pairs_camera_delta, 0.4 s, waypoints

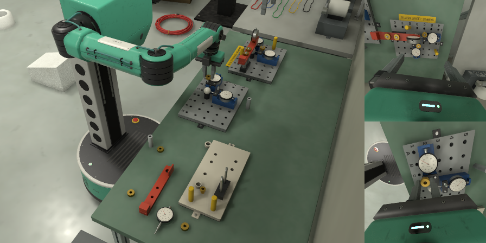R 114 -200 1506, 0 71 71, 90 31 -31, 25. L 394 -524 1594, 0 71 71, 53 -60 60, 110. Base. Camera 1028, 0 -71 -71

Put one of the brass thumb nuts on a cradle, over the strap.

R: position x=-1 y=+3 z=+3 rotation rx=-0.5 ry=-0.1 rz=+0.1 grip=-10 | L: position x=+0 y=+0 z=+0 | base forward=+0 left=+0 turn_left=+0.0
